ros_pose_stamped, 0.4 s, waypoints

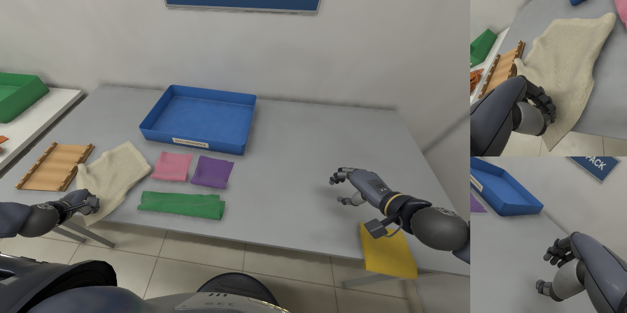R 432 -235 150, 28 21 -94, 87 35 34, 36, tips 15 22 125, 21 72 125, 4 72 125, -13 73 122, -28 75 109. L 293 532 15, 1 1 -100, -84 -55 -1, 0, tips 16 -45 121, 20 -57 124, 5 -57 123, -12 -56 122, -28 -58 110. Base. Head 10 52. Camera 124 12 642, 60 11 -79, 17 -98 0
right_pose: {position: {x: 0.4320, y: -0.2348, z: 0.1495}, orientation: {x: 0.545, y: 0.820, z: 0.166, w: 0.060}}
right_gripper: {position: 0.0355}
right_thumb: {thumb_x: 0.0150, thumb_y: 0.0216, thumb_z: 0.1246}
right_index: {index_x: 0.0213, index_y: 0.0720, index_z: 0.1253}
right_middle: {middle_x: 0.0039, middle_y: 0.0723, middle_z: 0.1252}
right_ring: {ring_x: -0.0126, ring_y: 0.0728, ring_z: 0.1219}
right_little: {little_x: -0.0277, little_y: 0.0750, little_z: 0.1092}
left_pose: {position: {x: 0.2930, y: 0.5319, z: 0.0153}, orientation: {x: -0.880, y: 0.476, z: -0.004, w: 0.006}}
left_gripper: {position: 0.0000}
left_thumb: {thumb_x: 0.0159, thumb_y: -0.0451, thumb_z: 0.1211}
left_index: {index_x: 0.0204, index_y: -0.0565, index_z: 0.1237}
left_middle: {middle_x: 0.0045, middle_y: -0.0567, middle_z: 0.1235}
left_ring: {ring_x: -0.0125, ring_y: -0.0556, ring_z: 0.1218}
left_little: {little_x: -0.0277, little_y: -0.0578, little_z: 0.1096}
base: {forward: 0.0000, left: 0.0000, turn_left: 0.000}
head: {pan: 0.175, tilt: 0.909}

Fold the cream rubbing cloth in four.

right_pose: {position: {x: 0.4321, y: -0.2344, z: 0.1495}, orientation: {x: 0.548, y: 0.820, z: 0.159, w: 0.056}}
right_gripper: {position: 0.0348}
right_thumb: {thumb_x: 0.0151, thumb_y: 0.0219, thumb_z: 0.1239}
right_index: {index_x: 0.0212, index_y: 0.0721, index_z: 0.1252}
right_middle: {middle_x: 0.0041, middle_y: 0.0717, middle_z: 0.1251}
right_ring: {ring_x: -0.0126, ring_y: 0.0741, ring_z: 0.1219}
right_little: {little_x: -0.0276, little_y: 0.0756, little_z: 0.1092}
left_pose: {position: {x: 0.2933, y: 0.5321, z: 0.0209}, orientation: {x: -0.878, y: 0.478, z: -0.002, w: 0.005}}
left_gripper: {position: 0.0199}
left_thumb: {thumb_x: 0.0148, thumb_y: -0.0294, thumb_z: 0.1243}
left_index: {index_x: 0.0210, index_y: -0.0646, index_z: 0.1252}
left_middle: {middle_x: 0.0035, middle_y: -0.0647, middle_z: 0.1250}
left_ring: {ring_x: -0.0125, ring_y: -0.0645, ring_z: 0.1217}
left_little: {little_x: -0.0277, little_y: -0.0652, little_z: 0.1096}
base: {forward: 0.0000, left: 0.0000, turn_left: -0.001}
head: {pan: 0.177, tilt: 0.909}
